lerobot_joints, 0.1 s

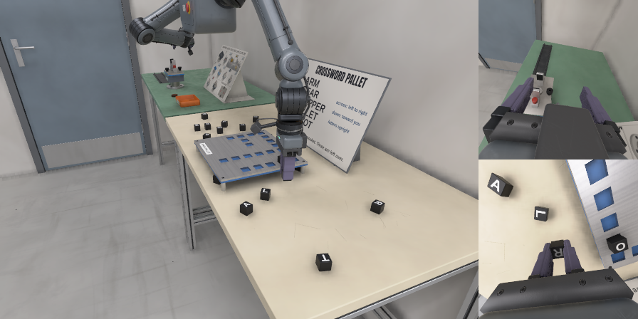R joints 52 111 -124 84 -20 18 87, 2 -736 905, 0 -1 -100, 27 96 -1, 24. L joints -66 -9 44 143 37 -49 36, -1 636 1108, 0 91 -42, 100 0 -1, 94. Torso joints 542. Base. Camera -383 -1396 1324, 31 84 -45, 94 -35 -2
{"right_j1.pos": 51.7, "right_j2.pos": 110.7, "right_j3.pos": -123.9, "right_j4.pos": 83.9, "right_j5.pos": -20.3, "right_j6.pos": 17.8, "right_j7.pos": 87.0, "right_grip.pos": 25, "left_j1.pos": -66.3, "left_j2.pos": -8.7, "left_j3.pos": 44.1, "left_j4.pos": 143.4, "left_j5.pos": 36.8, "left_j6.pos": -49.2, "left_j7.pos": 35.8, "left_grip.pos": 100, "t1.pos": 542.2, "forward.pos": 0.0, "left.pos": 0.0, "turn_left.pos": 0.0}

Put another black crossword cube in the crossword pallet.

{"right_j1.pos": 48.1, "right_j2.pos": 118.3, "right_j3.pos": -118.3, "right_j4.pos": 98.6, "right_j5.pos": -22.5, "right_j6.pos": 10.5, "right_j7.pos": 83.7, "right_grip.pos": 16, "left_j1.pos": -66.3, "left_j2.pos": -8.6, "left_j3.pos": 44.2, "left_j4.pos": 143.4, "left_j5.pos": 36.8, "left_j6.pos": -49.3, "left_j7.pos": 35.9, "left_grip.pos": 100, "t1.pos": 542.1, "forward.pos": 0.1, "left.pos": 0.0, "turn_left.pos": 0.0}
